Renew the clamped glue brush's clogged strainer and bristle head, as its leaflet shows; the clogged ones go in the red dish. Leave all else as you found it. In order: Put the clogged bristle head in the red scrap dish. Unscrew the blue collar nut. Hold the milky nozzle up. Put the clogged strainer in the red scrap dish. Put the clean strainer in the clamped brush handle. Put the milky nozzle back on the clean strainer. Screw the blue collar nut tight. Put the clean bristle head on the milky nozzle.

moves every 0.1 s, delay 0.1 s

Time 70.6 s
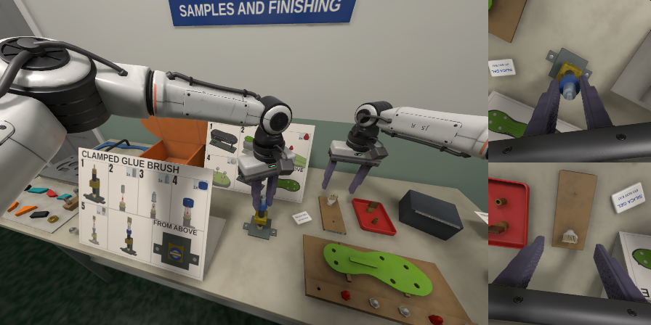C537 R583605350500600500403500525077e602529278 L514597326500600500401500484030e444514303

L500501500500557499500
L500501500500557500500e497509503
L500501501500557500500
L500501500500558500500e498510503
L500501501500558500500
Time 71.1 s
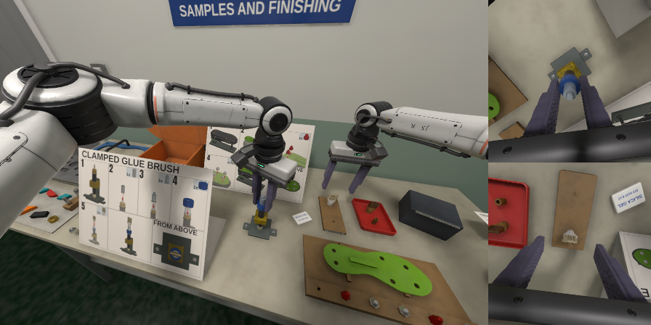C537 R583605350500600500403500525077e602529278 L514597326500600500449499586030e443519305

L500501501499557500500e498508502
L500501501500557500500
L500501501500557500500e500507502
L500501501500557500500
L500501501500557500500e499505501
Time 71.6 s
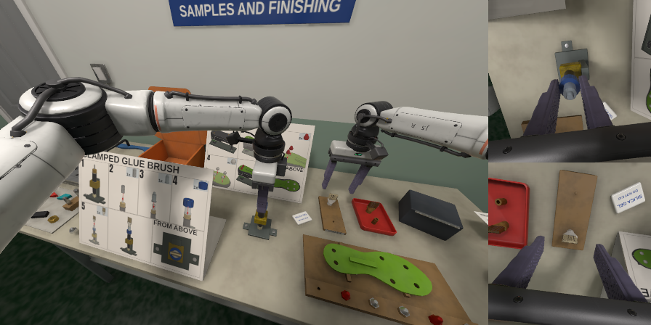C537 R583605350500600500403500525077e602529278 L514597326500600500543500590030e442524306

L500501501500557500500
L500501501500557500500
L500501501500557500500e499505501
L500501501500557500500
L500501501500553500510
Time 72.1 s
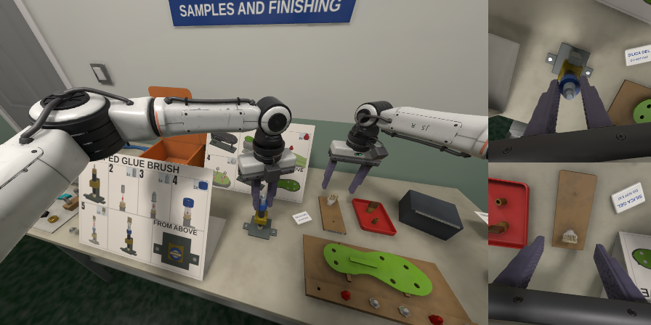C537 R583605350500600500403500525077e602529278 L514597326500600500600500503030e442527307

L500501501500533500509
L500501501500512500500
hold
L500500499500496500505
L500499499500475500500e501494499
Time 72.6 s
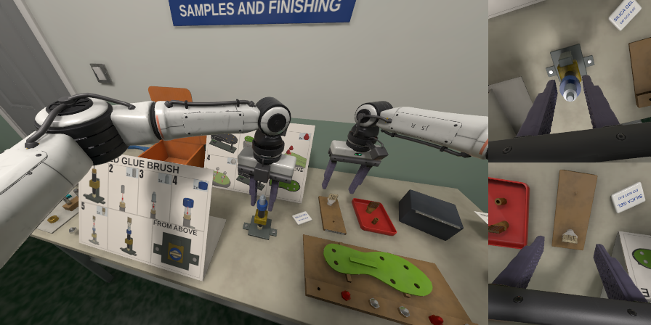C537 R583605350500600500403500525077e602529278 L514597326500600500593500464039e441528307

L500499500500454500500
L500500500500445500500e502493499
L500500500500443500500
L500500500500443500500
L500500500500443500500e502494499
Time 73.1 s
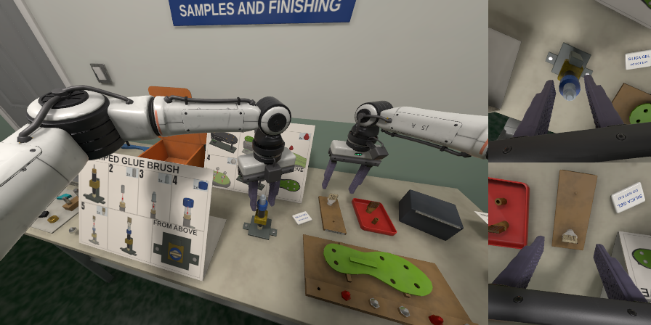C537 R583605350500600500403500525077e602529278 L514597326500600500586500550045e442525307

L500500500500443500500
L500500500500443500500e502491498
L500500500499443500500
L500499500499442500500
L500500500500442500500e503492498
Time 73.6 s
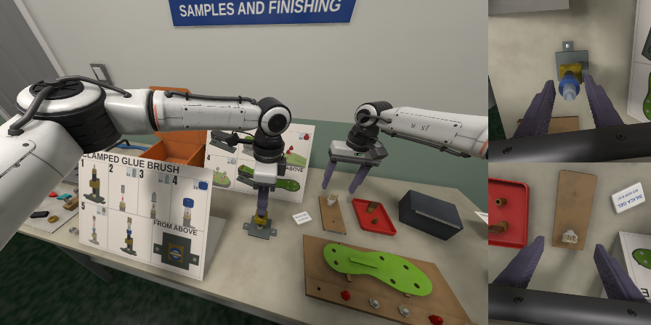C537 R583605350500600500403500525077e602529278 L514597326500600500495500600045e442522306

L500500500500443500500
L500500500500443500500e503490497
L500500499500443500500
L500500500500443500500
L500500500500443500500e504490497
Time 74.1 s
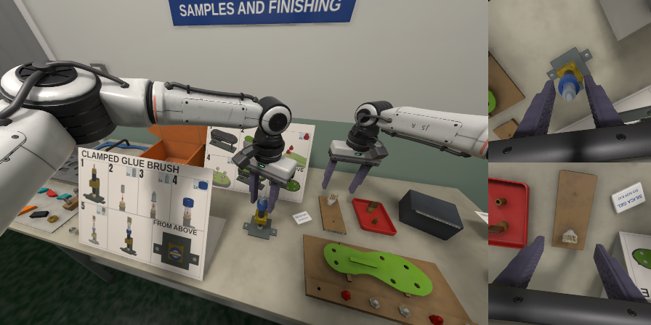C537 R583605350500600500403500525077e602529278 L514597326500600500405500531045e443517304

L500500500500443500500
L501500500500443500500e504490496
L500500500499443500500
L500499500500443500500e504488495
L500500500500443500500
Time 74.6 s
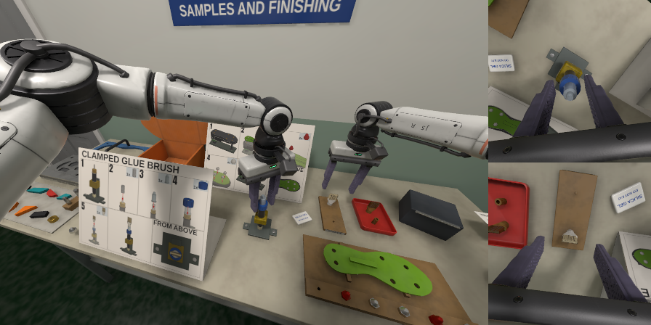C537 R583605350500600500403500525077e602529278 L514597326500600500421500438045e446511302

L500500500500447500460e505488494
L500500500500467500460
L500500500500489500460
hold
L500500500500500500467
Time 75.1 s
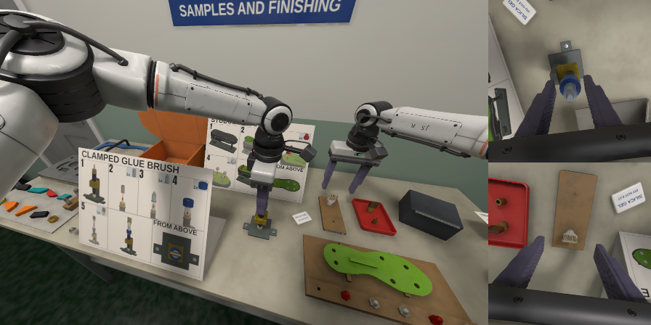C537 R583605350500600500403500525077e602529278 L514597326500600500472499404030e448508300

hold
hold
hold
L500500501500524500500
L500500501500549499500
L500500501500557499500e494510505
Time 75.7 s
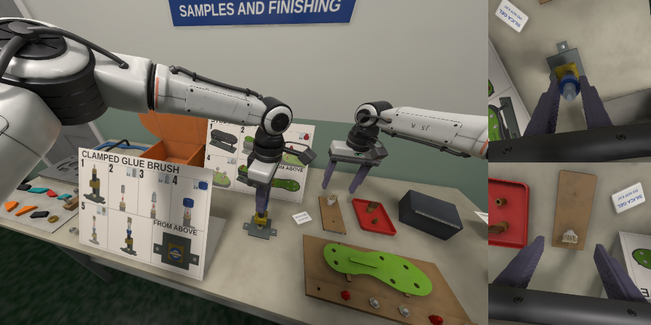C537 R583605350500600500403500525077e602529278 L514597326500600499440499420030e446510302

L500500501500557500500
L500500501501557500500
L500500501500557499500e495510504
L500500501500557499500
L500500501500558499500e496509503
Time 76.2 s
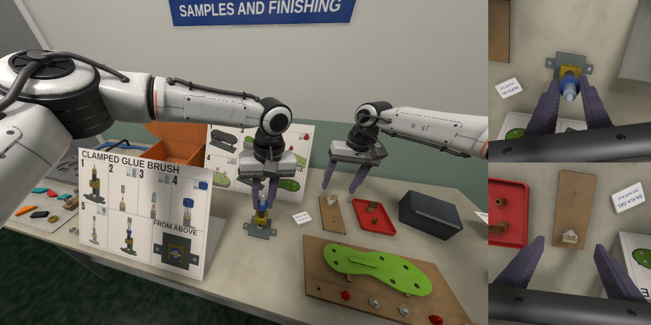C537 R583605350500600500403500525077e602529278 L514597326500600500401500516030e444516304

L500500501500558499500
L500500501500557499500
L500500501500557499500e497509503
L500500501500557499500
L500500501500557499500e498506502
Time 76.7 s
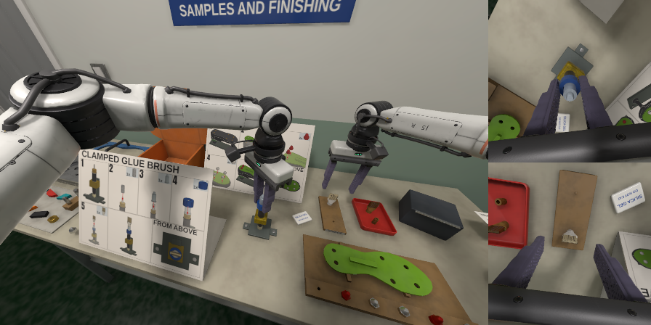C537 R583605350500600500403500525077e602529278 L514597326500600500469500595030e442521306

L500500501500557500500
L500500501500557500500
L500500501500557500500e499508502
L500500500500557500500
L500500500499557500500e500505501
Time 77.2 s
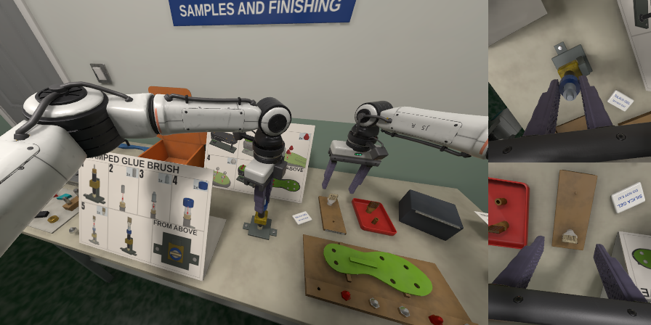C537 R583605350500600500403500525077e602529278 L514598326500600500577500563030e442525307

L500500500500557500500
L500500500500557500500e500505501
L500500500500558500500
L500500500500554500510e501504501
L500500500500533500509
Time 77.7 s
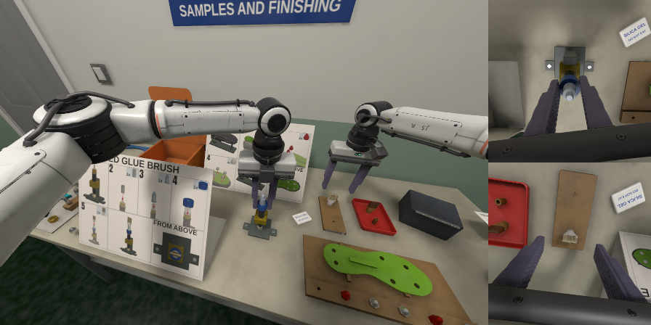C537 R583605350500600500403500525077e602529278 L514598326500600500596500473030e442528307

L500500500500511500500
hold
hold
hold
L500500500500496500506
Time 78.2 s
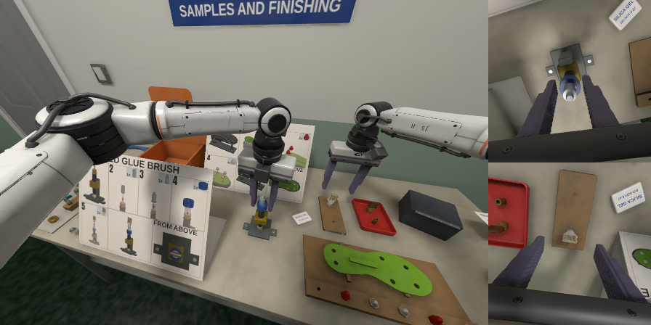C537 R583606350500600500403500525077e602529278 L514598326500600500593500464039e442528307

L500500500500476500500
L500500500500454500500e500495499
L500500500500445500500
L500500500500443500500e501494499
L500500500500443500500
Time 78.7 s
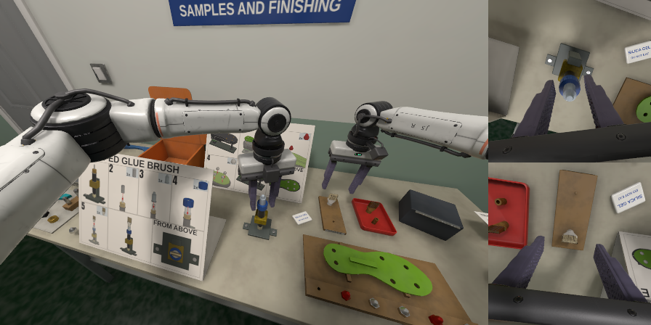C537 R583605350500600500403500525077e602529278 L514598326500600500591500541045e442526307

L500500500500443500500e501491498
L500500500500443500500
L500499500500443501500
L500500500499443500500e502494499
L500500500500443500500
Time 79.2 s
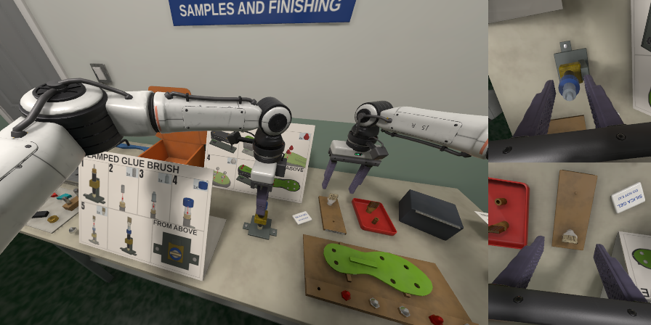C537 R583605350500600500403500525077e602529278 L514598326500600500506500600045e442522306

L500500500500443500500e502492498
L500500499500443500500
L500500500500443500500e502491497
L500500500500443500500
L500499500500442500500
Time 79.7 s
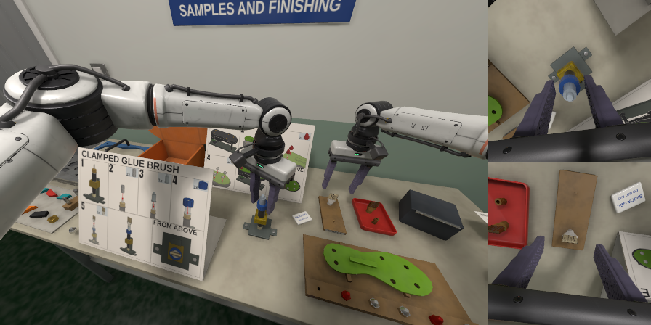C537 R583605350500600500403500525077e602529278 L514597326500600500414500552045e443517305

L500500500499442500500e503490497
L500500500500443500500
L500500500500443500500
L500501499500443500500e503491496
L500500500500443500500
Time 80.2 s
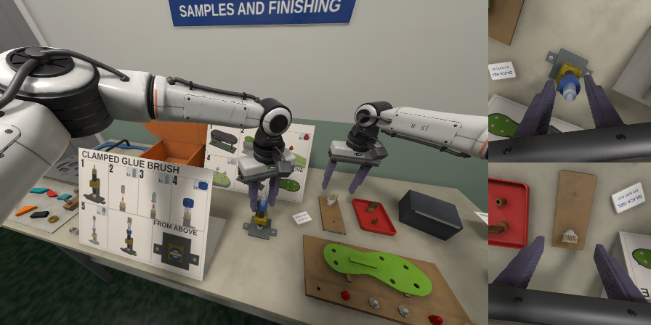C537 R583605350500600500403500525077e602529278 L514598326500600500415500447045e445513303

L500499500500443500500e505487494
L500499501500447500460
L500500500500467500460
L500501500500489500460
L500500500
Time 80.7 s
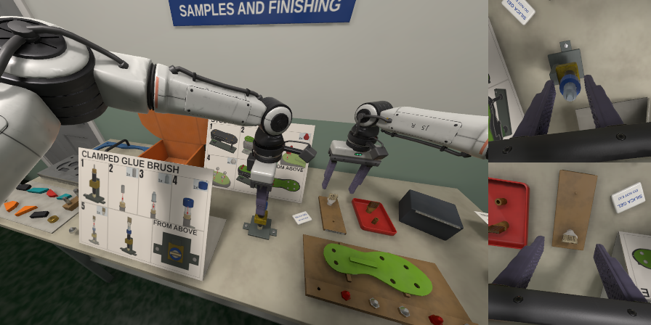C537 R583605350500600500403500525077e602529278 L514598326499600500472499404030e447509301

L500499500500500500463
hold
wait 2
L500500500500525499500e497503502
L500500500500549499500
L500500500500557500500
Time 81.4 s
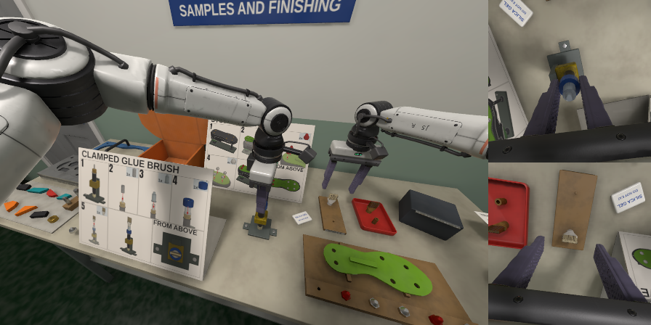C537 R583605350500600500403500525077e602529278 L514598326500600500448500414030e446510302

L500500500500557500500e495510504
L500500500500557499500
L500500500500557499500
L500500500500557500500e497509503
L500500500500557500500
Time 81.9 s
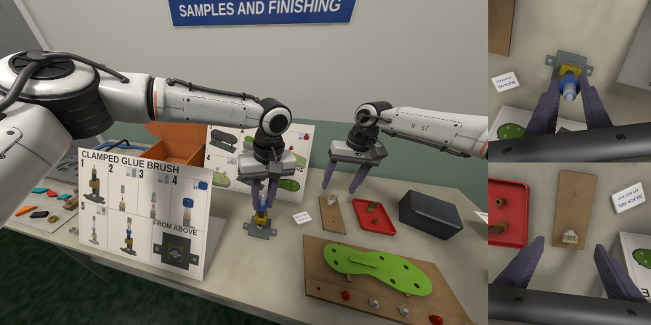C537 R583605350500600500403500525077e602529278 L514598326500600500400500506030e444516304

L500500500500557500500e497509503
L500500500500557500500
L500500500500557500500e498507502
L500500500499557500500
L500500500499557500500e498508502
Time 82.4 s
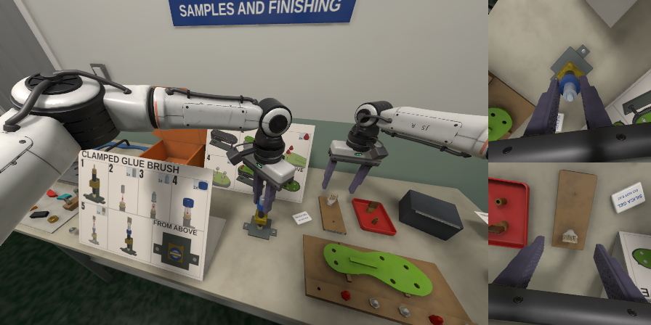C537 R583605350500600500403500525077e602529278 L514598326500600500459500591030e443521306

L500500501500557500500
L500500501500558500500e498505501
L500500501499558500500
L500500501499557500500
L500500501500557500500e499505501
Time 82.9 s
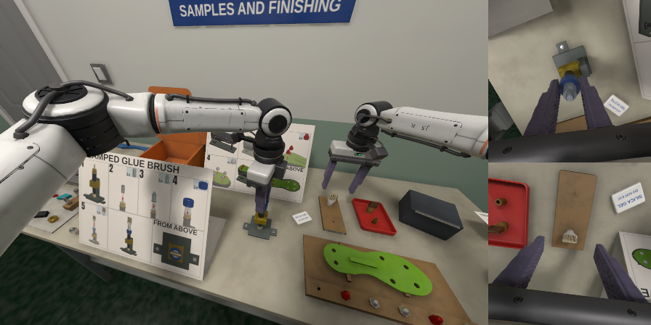C537 R583605350500600500403500525077e602529278 L514598326500600500562500578030e442526307

L500500501500557500500
L500500501500557500500
L500500501500557500500e500505501
L500500501500553500500
L500500501500534500500
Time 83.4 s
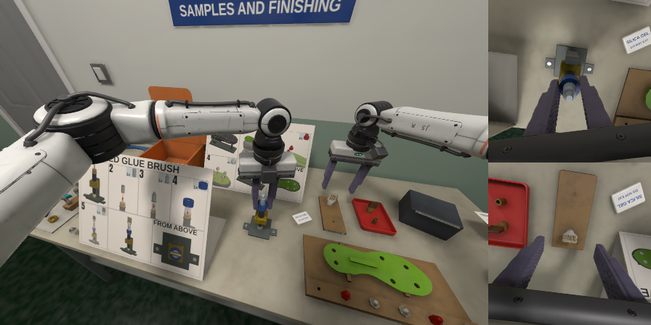C537 R583605350500600500403500525077e602529278 L514598326500600500599500484030e442528307

L500500500500514500500
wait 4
L499500499
L499500498
hold
hold
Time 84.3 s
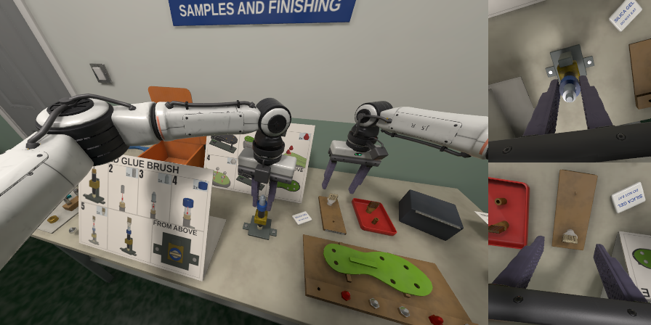C537 R583605350500600500403500525077e602529278 L514598326500600500593500464030e441529307

L500500498499508500500
L500500498499516500500e501500500
L500500499500519500500
L500500500500520500500
L500500500500498500500
